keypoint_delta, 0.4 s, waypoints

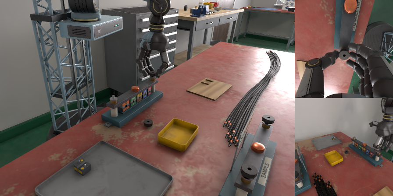R 35 353 924, -4 100 2, -87 -4 50, 28, tips 0 -26 176, 30 21 177, 0 25 178, -30 21 177. Camera 477, 1 47 88, 100 -3 0

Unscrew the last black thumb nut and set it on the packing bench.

R501500501499500490504500512t500497500i500503500m500502500r500503500
